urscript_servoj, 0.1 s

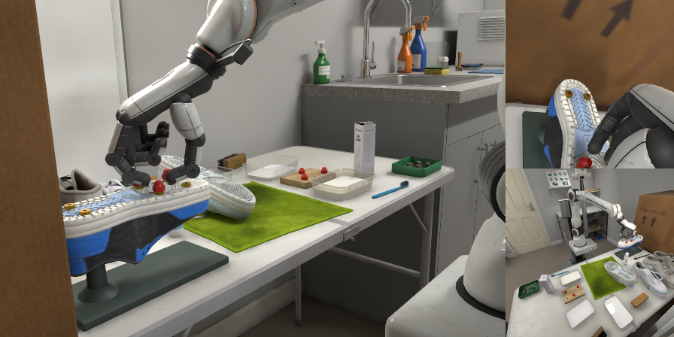R joints -28 -2 113 15 42 -53, 501 323 862, 2 2 -100, 59 80 3, 8, tips 24 45 155, 25 88 156, 9 61 105, -14 57 94, -31 55 85. Torso joints 282. Base. Camera -112 767 1072, 66 -71 -24, -74 -67 -3
servoj([-0.4900, -0.0423, 1.9725, 0.2646, 0.7377, -0.9277])
rq_move(240)
set_thumb([0.024, 0.045, 0.155])
set_index([0.025, 0.088, 0.156])
set_middle([0.009, 0.061, 0.105])
set_ring([-0.014, 0.057, 0.094])
set_little([-0.031, 0.055, 0.085])
set_torso([0.282])
set_base([0.000, 0.000, 0.0000])

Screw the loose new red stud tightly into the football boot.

servoj([-0.4299, 0.0238, 1.9105, 0.4017, 0.9042, -1.3333])
set_index([0.025, 0.087, 0.156])
set_middle([0.009, 0.062, 0.105])
set_little([-0.030, 0.056, 0.085])
set_base([0.000, 0.000, 0.0003])
